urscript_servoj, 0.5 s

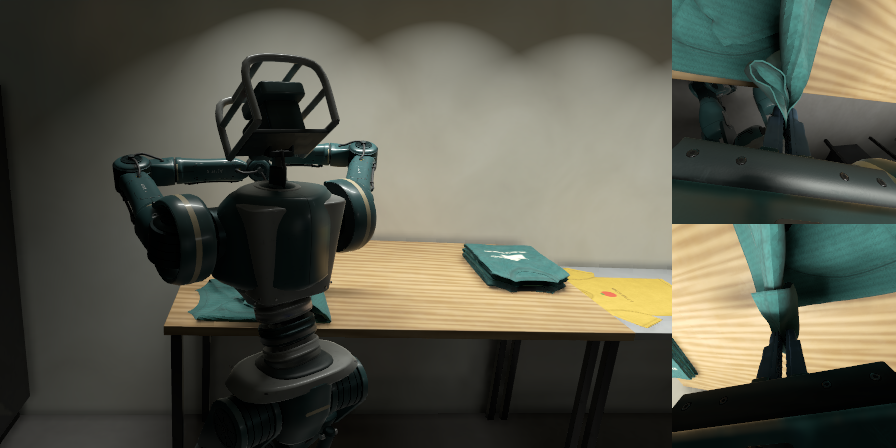R joints 117 47 -109 106 -72 105 -92, 404 -263 224, -17 -26 -95, 52 79 -31, 7. L joints 103 -2 -82 110 -73 74 80, 214 -141 225, -17 -27 -95, -52 -79 32, 5. Torso joints 399. Base. Camera -958 658 695, 73 -62 -28, -63 -78 7
servoj([2.0504, 0.8248, -1.8991, 1.8471, -1.2648, 1.8357, -1.6023]) # right
rq_move(240) # right
servoj([1.7899, -0.0409, -1.4321, 1.9163, -1.2661, 1.2978, 1.3948]) # left
rq_move(243) # left
set_torso([0.399])
set_base([0.000, 0.000, 0.0000])

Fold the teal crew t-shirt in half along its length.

servoj([1.9705, 0.5471, -1.9974, 1.6458, -1.2461, 1.8352, -1.5788]) # right
rq_move(241) # right
servoj([1.6060, 0.2157, -1.4686, 2.0522, -1.3318, 1.1769, 1.2395]) # left
rq_move(255) # left
